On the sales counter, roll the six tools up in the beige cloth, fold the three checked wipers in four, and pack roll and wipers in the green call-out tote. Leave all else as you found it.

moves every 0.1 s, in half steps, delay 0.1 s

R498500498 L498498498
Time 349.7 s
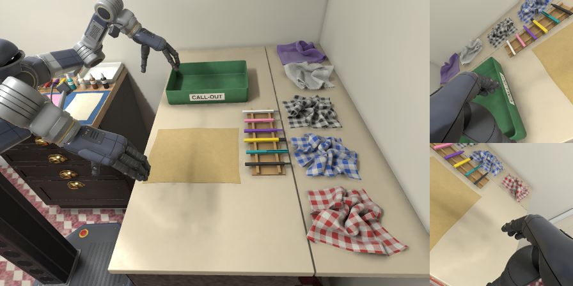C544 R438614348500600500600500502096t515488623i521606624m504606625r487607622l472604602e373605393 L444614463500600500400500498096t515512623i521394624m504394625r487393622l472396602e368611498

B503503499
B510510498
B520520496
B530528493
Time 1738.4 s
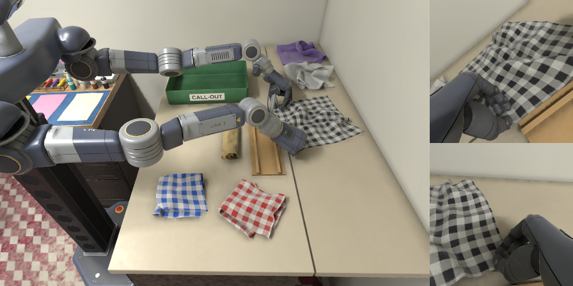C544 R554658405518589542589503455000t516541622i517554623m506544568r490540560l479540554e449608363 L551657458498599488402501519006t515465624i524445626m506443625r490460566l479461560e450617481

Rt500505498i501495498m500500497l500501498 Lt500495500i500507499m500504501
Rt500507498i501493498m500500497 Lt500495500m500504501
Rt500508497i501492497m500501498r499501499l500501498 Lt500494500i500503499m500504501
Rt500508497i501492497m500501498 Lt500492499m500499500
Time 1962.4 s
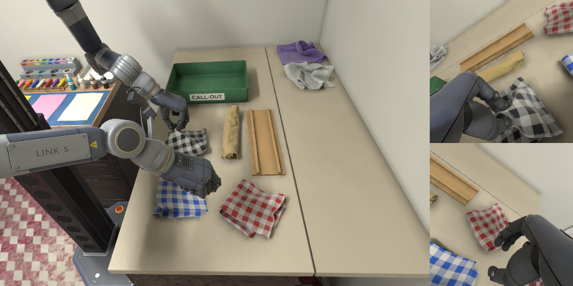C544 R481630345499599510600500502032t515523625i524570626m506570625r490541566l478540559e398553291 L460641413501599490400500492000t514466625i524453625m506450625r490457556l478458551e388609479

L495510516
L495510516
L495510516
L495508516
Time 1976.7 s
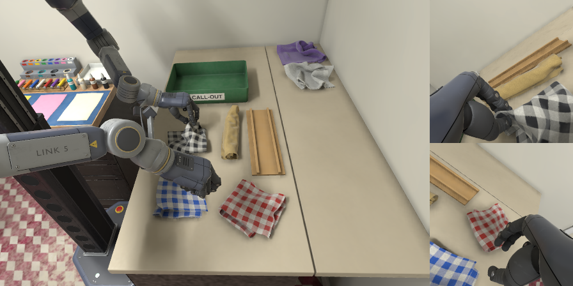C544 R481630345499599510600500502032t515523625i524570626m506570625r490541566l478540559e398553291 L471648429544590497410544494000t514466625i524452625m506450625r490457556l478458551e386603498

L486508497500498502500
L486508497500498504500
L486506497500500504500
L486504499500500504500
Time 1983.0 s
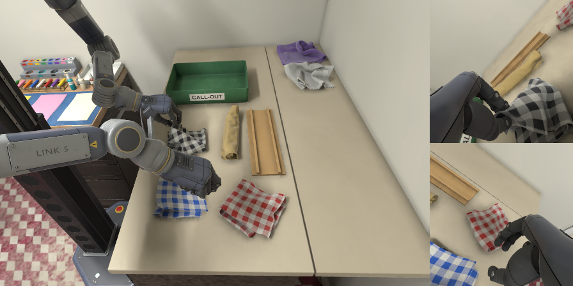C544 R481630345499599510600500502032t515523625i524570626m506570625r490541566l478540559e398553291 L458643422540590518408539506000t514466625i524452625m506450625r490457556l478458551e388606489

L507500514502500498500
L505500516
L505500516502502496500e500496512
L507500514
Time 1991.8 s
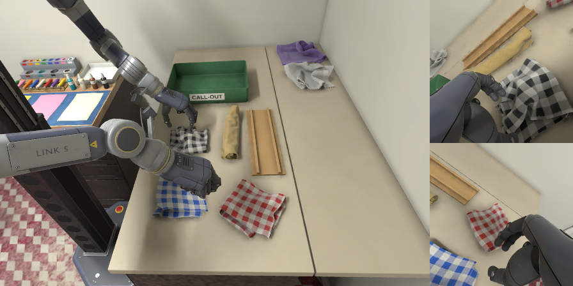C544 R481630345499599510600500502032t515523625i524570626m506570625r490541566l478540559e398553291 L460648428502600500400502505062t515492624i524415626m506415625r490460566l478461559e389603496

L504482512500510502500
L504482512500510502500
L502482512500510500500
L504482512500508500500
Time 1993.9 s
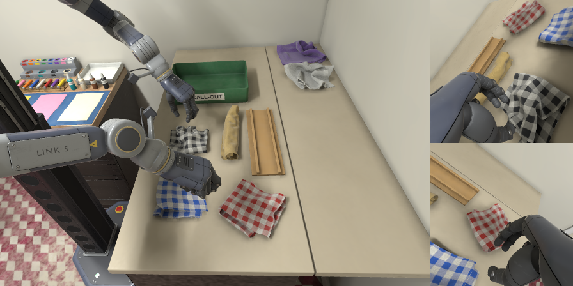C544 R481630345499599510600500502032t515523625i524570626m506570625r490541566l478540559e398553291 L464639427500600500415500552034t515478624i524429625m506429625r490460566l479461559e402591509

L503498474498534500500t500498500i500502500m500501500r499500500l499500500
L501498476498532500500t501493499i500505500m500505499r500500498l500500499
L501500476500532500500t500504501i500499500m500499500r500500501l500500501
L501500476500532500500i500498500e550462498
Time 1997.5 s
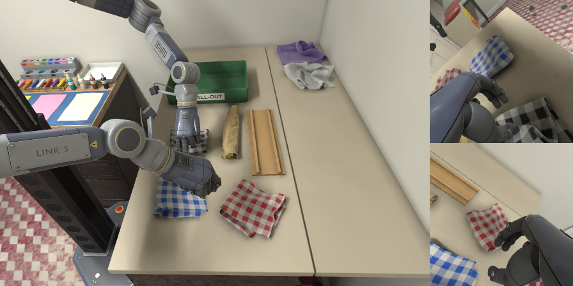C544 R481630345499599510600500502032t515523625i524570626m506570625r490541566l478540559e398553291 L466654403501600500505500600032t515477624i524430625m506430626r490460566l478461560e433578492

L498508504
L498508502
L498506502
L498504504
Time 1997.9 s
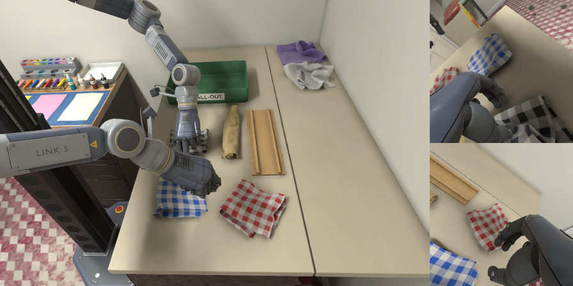C544 R481630345499599510600500502032t515523625i524570626m506570625r490541566l478540559e398553291 L466656404500600501505499600032t515477624i524430625m506430626r490460566l478461560e433579492

L498502504
hold
L498500502
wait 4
Lt499500500
hold
hold
L498498500t500497500i500503500m500504499
Lt500496500i500504500m500506500
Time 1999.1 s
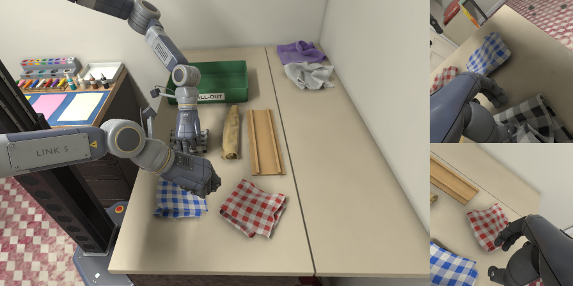C544 R481630345499599510600500502032t515523625i524570626m506570625r490541566l478540559e398553291 L466657404500600501505499600032t515477624i524430625m506430626r490460566l478461560e432580492

L498498498t500496500i500504500
Lt500496500i500504500m500505500
L498498498t500496500i500504500m500505500e506496496
L498500498i500504500m500505500e508494496
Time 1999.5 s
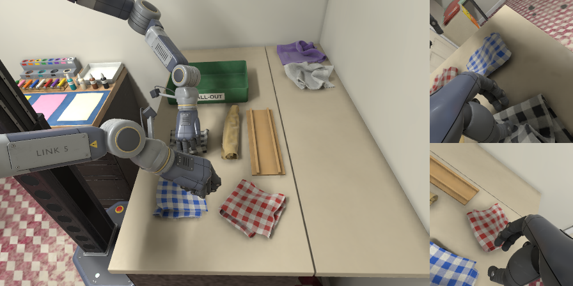C544 R481630345499599510600500502032t515523625i524570626m506570625r490541566l478540559e398553291 L466657403500600501505499600023t515473624i524434625m506436625r490460566l478461560e433580491

L498500498t500496500i500504500m500505500e504498496
L496498498t500496500i500504500m500505500
L496498498t500496500i500505500m500505500
Lt500496500i500505500m500505500
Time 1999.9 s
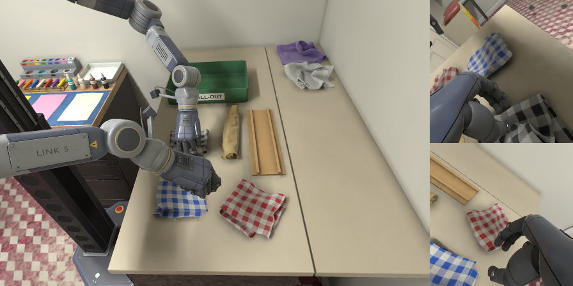C544 R481630345499599510600500502032t515523625i524570626m506570625r490541566l478540559e398553291 L466656402500600501505499600012t515468624i524440625m506443626r490460566l478461560e434579491

L498500498t500496500i500505500m500506500
Lt500495500i500505500m500506500
L496498498t500495500i500505500m500506500
L496498498t500494500i500505500m500505500
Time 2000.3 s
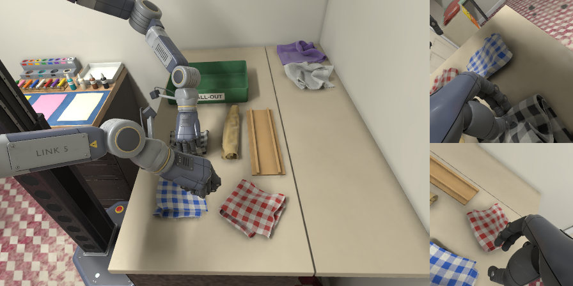C544 R481630345499599510600500502032t515523625i524570626m506570625r490541566l478540559e398553291 L466657402500600501505499600003t515465625i524445626m506448626r490460566l478461560e434579490

Lt500494499i500506499m500504499
Lt500492500i500506499
Lt500493499i500502499
Lt501488497i498503499m499507497r500500499l500500499
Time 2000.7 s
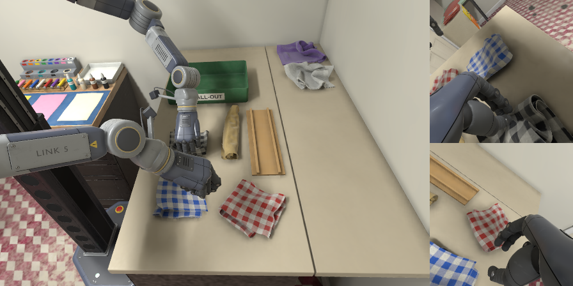C544 R481630345499599510600500502032t515523625i524570626m506570625r490541566l478540559e398553291 L466656401500600501505499600000t515463626i524450625m507450627r490460566l478461560e434579490

Lt502482493i497507498m499510495r500500497l501500497
Lt502478491i497509496m498512493
Lr500500497
Lr500500497l501499497
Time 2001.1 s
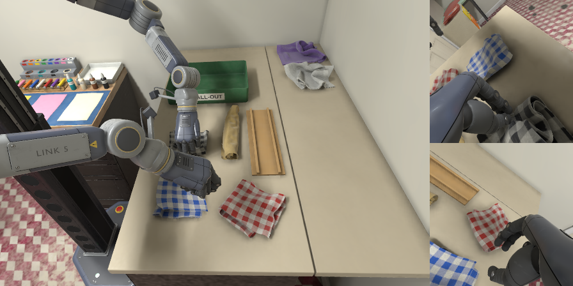C544 R481630345499599510600500502032t515523625i524570626m506570625r490541566l478540559e398553291 L466656401500600501505499600000t515463626i523453625m508452626r490460563l479461557e434579490

Lm497510494
Lr500500497
Lr500500497l500500498
Li498505498l500500498
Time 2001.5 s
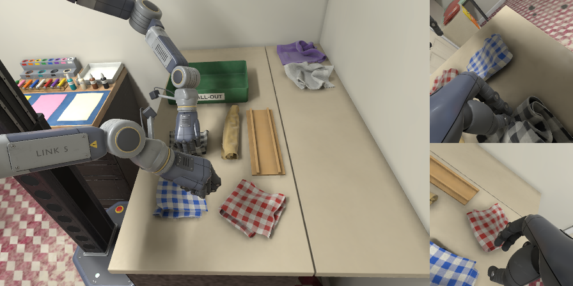C544 R481630345499599510600500502032t515523625i524570626m506570625r490541566l478540559e398553291 L466656401500600501505499600000t513462625i523455624m504452626r490460561l479460555e434579490

Lr500499497l500500498
L500498502l500499498
L500496502
L498494502r499499499
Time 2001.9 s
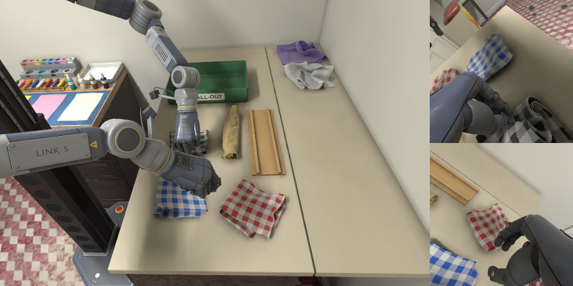C544 R481630345499599510600500502032t515523625i524570626m506570625r490541566l478540559e398553291 L466656401500600501505499600000t512462625i523455624m503452625r490459557l479460552e434579490

L498492502l500499499
L498490502r500498499
L498490500
L498490500
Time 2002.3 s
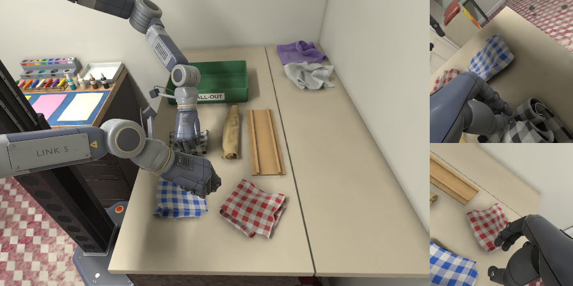C544 R481630345499599510600500502032t515523625i524570626m506570625r490541566l478540559e398553291 L466655401500600501505499600000t512461625i523454624m503452625r490458556l478458551e434578491

L496490502
L498492502r499499500
L498492502
L498492502
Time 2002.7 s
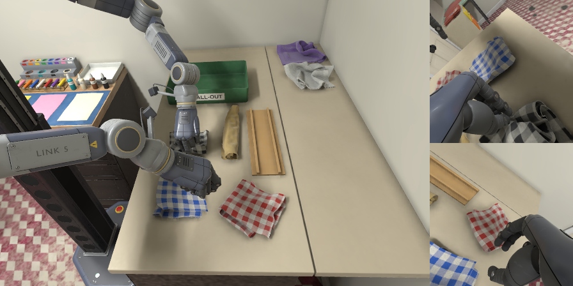C544 R481630345499599510600500502032t515523625i524570626m506570625r490541566l478540559e398553291 L466653401500600501505499600000t512461625i523454624m503452625r490457556l478458551e435577491

L498492502
L498492502
L498494502
hold
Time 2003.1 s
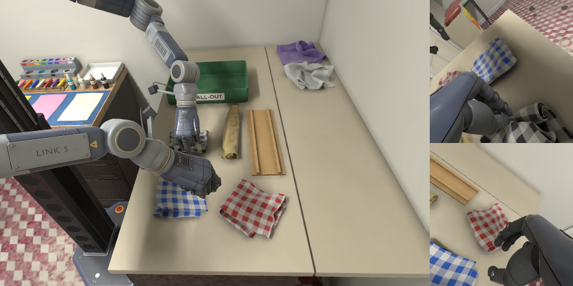C544 R481630345499599510600500502032t515523625i524570626m506570625r490541566l478540559e398553291 L466652401500600501505499600000t512461625i523454624m503452625r490457556l478458551e435577492

hold
L498496502
L498494502
L498492502
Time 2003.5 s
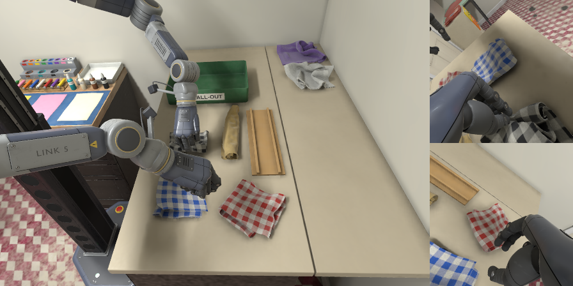C544 R481630345499599510600500502032t515523625i524570626m506570625r490541566l478540559e398553291 L466651401500600501505499600000t512461625i523454624m503452625r490457556l478458551e435577492

L498490502
L498488504
L498488504
L498490502502500500500
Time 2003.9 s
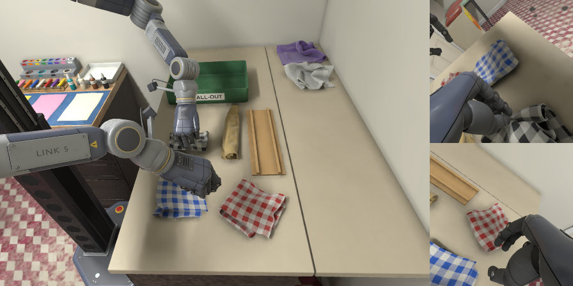C544 R481630345499599510600500502032t515523625i524570626m506570625r490541566l478540559e398553291 L466649402500600501505499600000t512461625i523454624m503452625r490457556l478458551e435576493

L498490502
L496490502
L498488504
L498488504
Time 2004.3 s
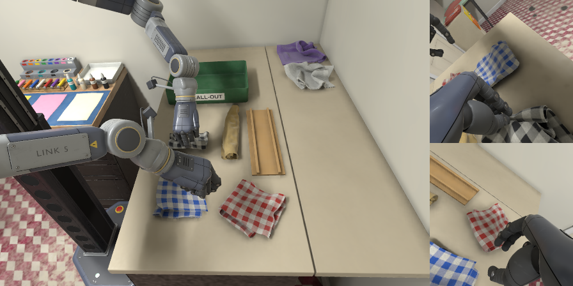C544 R481630345499599510600500502032t515523625i524570626m506570625r490541566l478540559e398553291 L466647402500600502505498600000t512461625i523454624m503452625r490457556l478458551e436575493

L498488502
L498492502e504492500
L498494502e504492500
hold
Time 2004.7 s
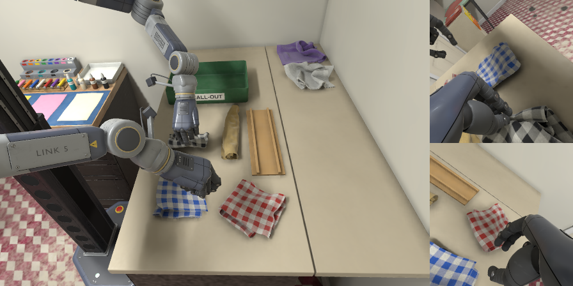C544 R481630345499599510600500502032t515523625i524570626m506570625r490541566l478540559e398553291 L466645402500600502505498600000t512461625i523454624m503452625r490457556l478458551e436573494

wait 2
L498496504
L498494504
L498490504
L498486506
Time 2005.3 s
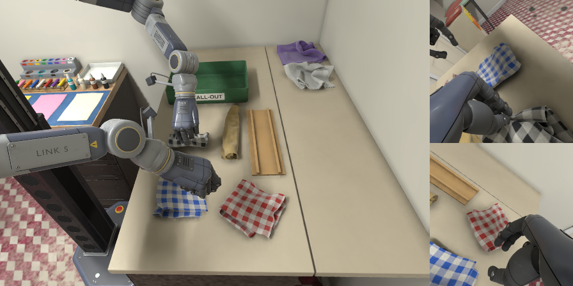C544 R481630345499599510600500502032t515523625i524570626m506570625r490541566l478540559e398553291 L466644402500600502505498600000t512461625i523454624m503452625r490457556l478458551e436572494

L498484508
L498482508
L498482506
L496482506498500502500
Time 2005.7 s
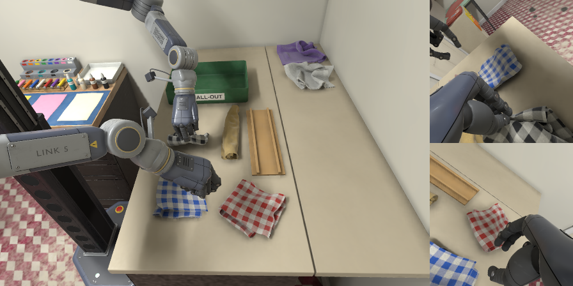C544 R481630345499599510600500502032t515523625i524570626m506570625r490541566l478540559e398553291 L466641403500600502505498600000t512461625i523454624m503452625r490457556l478458551e436571496

L498482506
L498484506
L496484506
L498482506
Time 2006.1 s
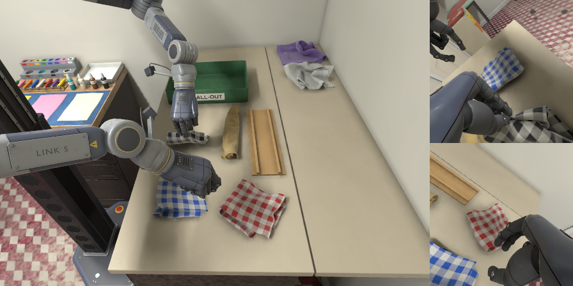C544 R481630345499599510600500502032t515523625i524570626m506570625r490541566l478540559e398553291 L466637404499600501504499600000t512461625i523454624m503452625r490457556l478458551e436570498

L498482506e506486504
L496482506
L496480506
L498478504
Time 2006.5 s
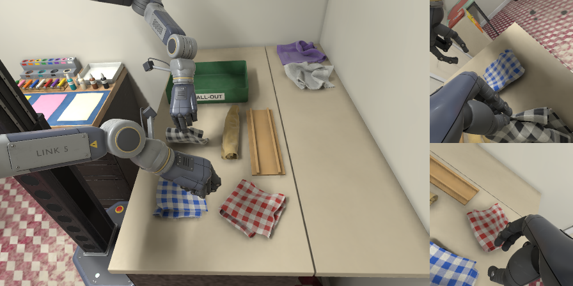C544 R481630345499599510600500502032t515523625i524570626m506570625r490541566l478540559e398553291 L466633405499600501505499600000t512461625i523454624m503452625r490457556l478458551e437567499

L498478502
L496478502
L498478504
L498478504
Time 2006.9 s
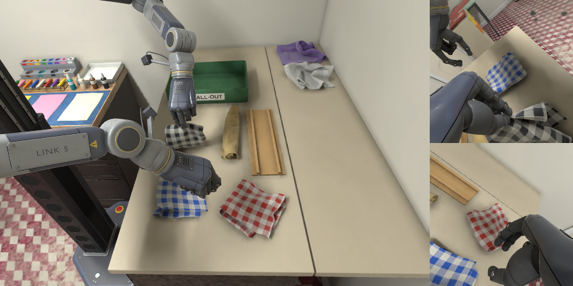C544 R481630345499599510600500502032t515523625i524570626m506570625r490541566l478540559e398553291 L465629405499600501505499600000t512461625i523454624m503452625r490457556l478458551e437566500

L496478504
L496478504
L496478502e506484502
L496478502
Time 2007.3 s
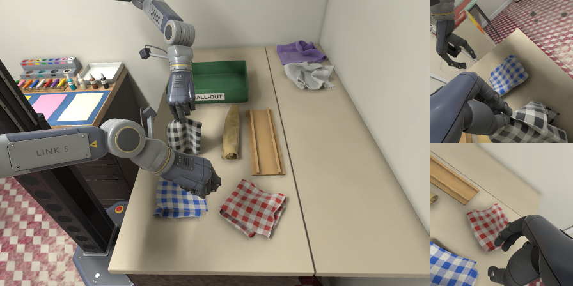C544 R481630345499599510600500502032t515523625i524570626m506570625r490541566l478540559e398553291 L465624406499600501505499600000t512461625i523454624m503452625r490457556l478458551e438562502

L498480504
L498480504
L498484502
L498490502
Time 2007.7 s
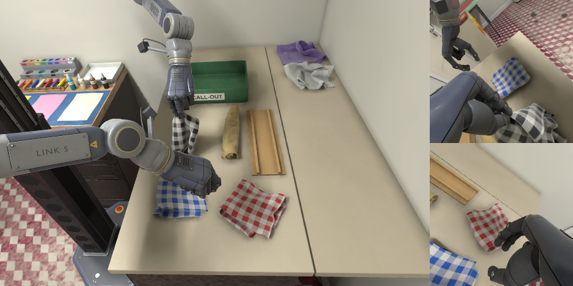C544 R481630345499599510600500502032t515523625i524570626m506570625r490541566l478540559e398553291 L465620406499600501505499600000t512461625i523454624m503452625r490457556l478458551e438560502

hold
hold
hold
hold
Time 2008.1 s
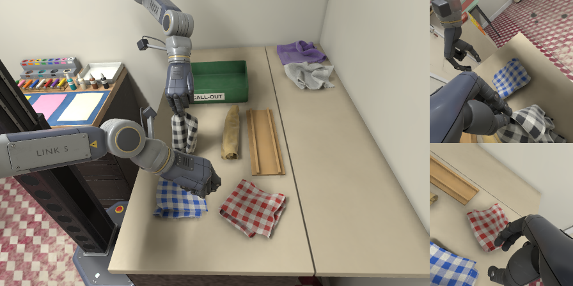C544 R481630345499599510600500502032t515523625i524570626m506570625r490541566l478540559e398553291 L465619406499600501505499600000t512461625i523454624m503452625r490457556l478458551e438560502

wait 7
L496494504
L496488506500498498500
L494480508500496498500
L494474510500496500500
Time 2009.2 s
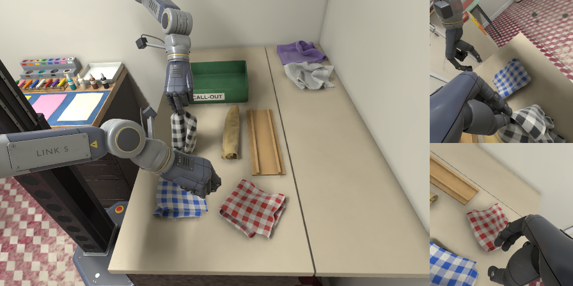C544 R481630345499599510600500502032t515523625i524570626m506570625r490541566l478540559e398553291 L465617407500600501503499600000t512461625i523454624m503452625r490457556l478458551e438560503

L494470512498496500500
L492468512498494500500e495482516
L491468514500494500500e497478514
L493468514500494500500e495482516
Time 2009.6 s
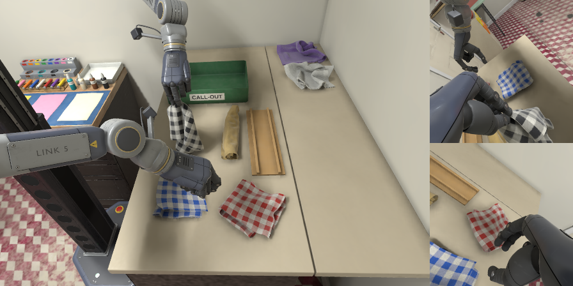C544 R481630345499599510600500502032t515523625i524570626m506570625r490541566l478540559e398553291 L463610410500600500499500600000t512461625i523454624m503452625r490457556l478458551e437555507

L494468512500494500500e495484514
L492468512500494500500e495484514
L489470516500492500500e493484514
L491470518500492500500e491484516
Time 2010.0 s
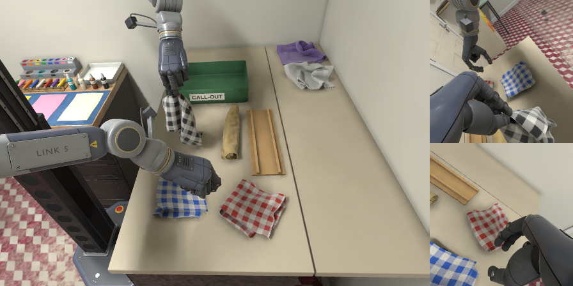C544 R481630345499599510600501502032t515523625i524570626m506570625r490541566l478540559e398553291 L462604412500600500494500600000t513461625i523454624m503452625r490457556l478458551e436552510

L491470518500490500500e489482520
L489470516500490500500
L489470516500490500500
L491472518500490500500
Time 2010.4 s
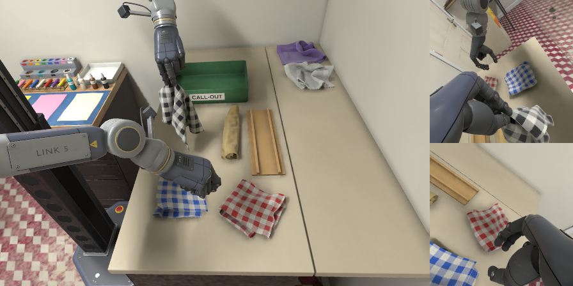C544 R481630345499599510600500502032t515523625i524570626m506570625r490541566l478540559e398553291 L461597415500600500487500599000t513461625i523454624m503452625r490457556l478458551e433548514

L491474516500490500500
L491474514500492500500
L494480512500494500500
L494488508500496500500
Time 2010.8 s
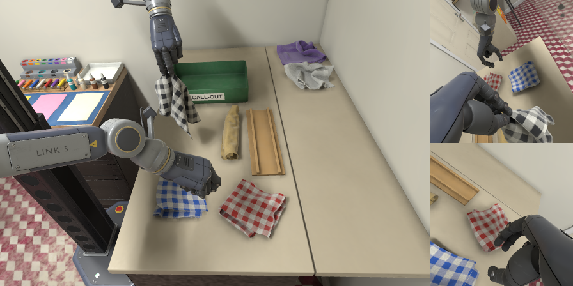C544 R481630345499599510600500502032t515523625i524570626m506570625r490541566l478540559e398553291 L459592419500600500480500598000t513461625i523454624m503452625r490457556l478458551e431545517

L496494504
hold
hold
hold
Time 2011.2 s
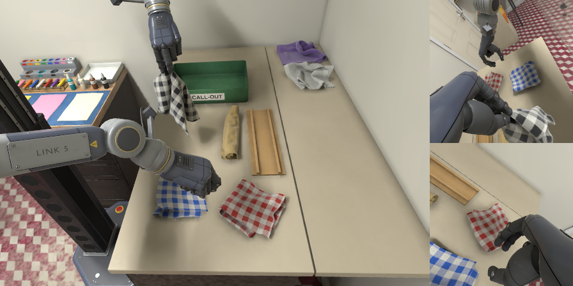C544 R481630345499599510600500502032t515523625i524570626m506570625r490541566l478540559e398553291 L459591419500600500479500598000t513461625i523454624m503452625r490457556l478458551e430544518

hold
hold
hold
hold
